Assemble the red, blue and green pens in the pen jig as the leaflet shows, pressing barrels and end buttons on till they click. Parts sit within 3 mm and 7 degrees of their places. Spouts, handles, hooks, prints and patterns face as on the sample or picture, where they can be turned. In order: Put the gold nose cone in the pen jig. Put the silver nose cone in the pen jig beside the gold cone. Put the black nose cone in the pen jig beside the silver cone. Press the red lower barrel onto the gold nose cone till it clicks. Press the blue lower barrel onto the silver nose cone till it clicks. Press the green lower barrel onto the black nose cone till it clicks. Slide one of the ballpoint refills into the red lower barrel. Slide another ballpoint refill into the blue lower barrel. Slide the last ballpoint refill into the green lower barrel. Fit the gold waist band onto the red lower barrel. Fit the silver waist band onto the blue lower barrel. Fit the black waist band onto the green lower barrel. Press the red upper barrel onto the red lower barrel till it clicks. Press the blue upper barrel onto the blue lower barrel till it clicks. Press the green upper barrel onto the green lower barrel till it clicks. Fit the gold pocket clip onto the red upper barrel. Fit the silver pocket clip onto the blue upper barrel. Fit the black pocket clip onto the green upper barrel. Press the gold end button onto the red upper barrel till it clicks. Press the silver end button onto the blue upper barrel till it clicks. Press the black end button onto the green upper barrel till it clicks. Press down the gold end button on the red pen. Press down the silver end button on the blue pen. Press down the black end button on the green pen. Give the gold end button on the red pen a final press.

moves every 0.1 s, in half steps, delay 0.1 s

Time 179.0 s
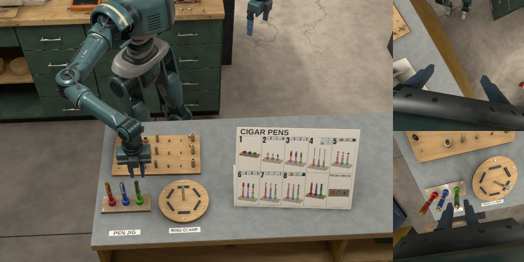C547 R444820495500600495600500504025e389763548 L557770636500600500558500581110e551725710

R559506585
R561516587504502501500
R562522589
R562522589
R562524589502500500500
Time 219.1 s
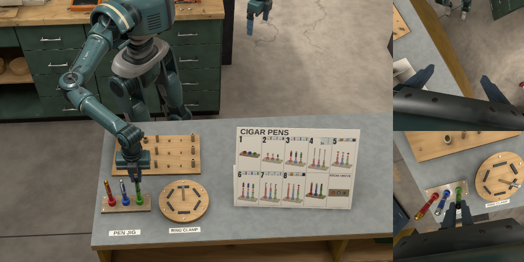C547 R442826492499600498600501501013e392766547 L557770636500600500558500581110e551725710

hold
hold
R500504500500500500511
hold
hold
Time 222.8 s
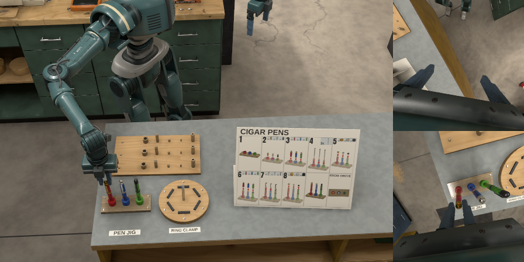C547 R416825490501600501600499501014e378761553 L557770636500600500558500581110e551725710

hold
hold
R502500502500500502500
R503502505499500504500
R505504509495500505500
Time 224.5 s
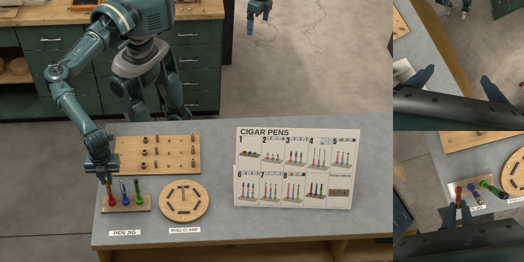C547 R417825490499600500600501501013e378762553 L557770636500600500558500581110e551725710

hold
R500500500
hold
hold
hold
R500500500500500500511
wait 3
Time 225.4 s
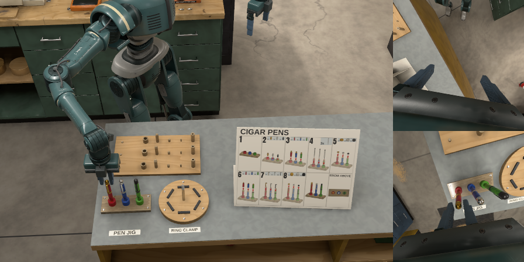C547 R417825490499600500600501501024e378762553 L557770636500600500558500581110e551725710

hold
R500492498
R500482498500500500536
R502460498
R506444499
R518438501
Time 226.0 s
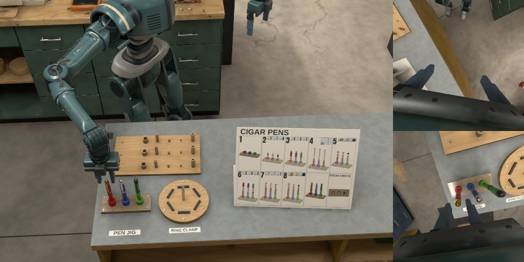C547 R417821490499600500600501501038e378761553 L557770636500600500558500581110e551725710

R536444502
R550460502
R552476503500500500500
R540488503
R524494502
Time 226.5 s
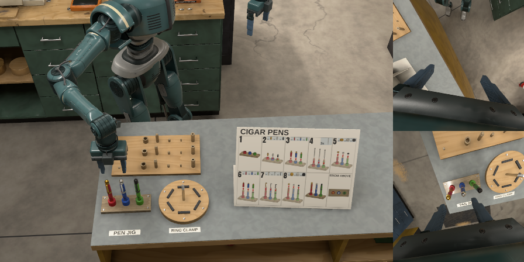C547 R426809491499600500600501501060e383761550 L557770636500600500558500581110e551725710

hold
R502500500
hold
hold
hold
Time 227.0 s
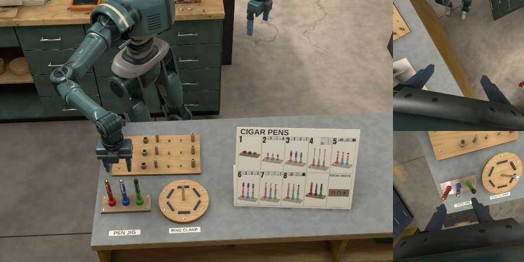C547 R429808491499600500600501501060e385762550 L557770636500600500558500581110e551725710

hold
hold
hold
hold
hold
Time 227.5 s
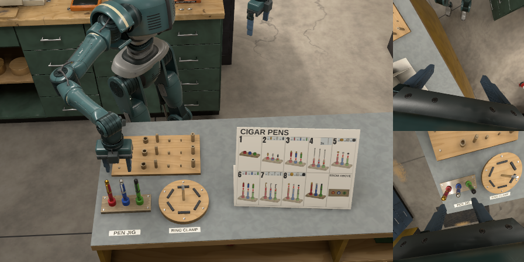C547 R429808491499600500600501501060e385762550 L557770636500600500558500581110e551725710

done
